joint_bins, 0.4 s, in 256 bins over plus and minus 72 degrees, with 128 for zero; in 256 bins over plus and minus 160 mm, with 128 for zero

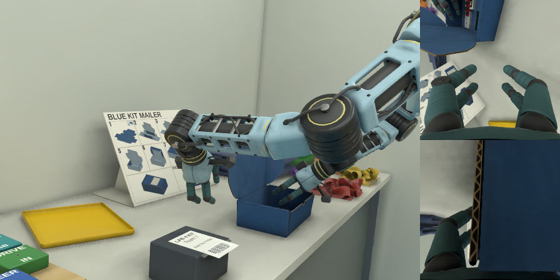R joints 23 36 -77 105 -20 -67 -4, 451 -107 46, 75 0 -66, 0 100 -1, 28, tips 18 -22 131, 19 22 131, -19 22 131, -19 -22 131. L joints 32 37 -28 67 87 -78 -75, 536 225 119, 9 -68 -73, -23 70 -68, 44, tips 18 30 131, 19 -30 131, -19 -30 131, -19 30 131. Torso joints 791. Base. Camera 55 1121 392, 47 -87 -15, -87 -48 6

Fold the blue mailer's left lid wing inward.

128 128 128 128 128 128 128 64 128 128 128 128 128 128 128 128 128 128 128 128 129 127 128 126 129 128 126 100 128 128 128 128 128 128 128 128 128 128 128 128 128 128 128 128
